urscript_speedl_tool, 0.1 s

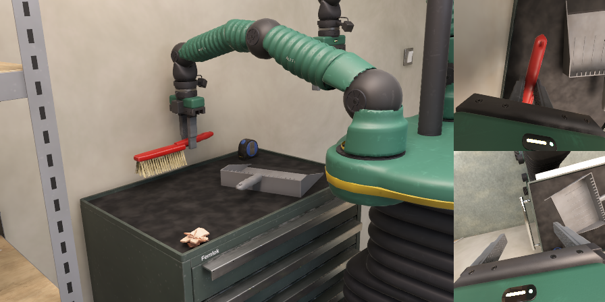R 303 214 1429, 0 100 0, -73 0 -68, 110. L -128 362 1339, -1 100 1, 68 2 -73, 21. Base. Camera 474, -1 28 96, 100 4 0

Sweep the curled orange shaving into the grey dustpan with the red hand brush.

speedl(in_tool([0.000, 0.000, 0.000, 0.00, 0.00, 0.00]), a=5) # right
rq_move(0) # right
speedl(in_tool([0.005, 0.005, -0.003, -0.02, -0.01, 0.00]), a=5) # left
rq_move(255) # left
set_base([0.000, 0.000, 0.00])
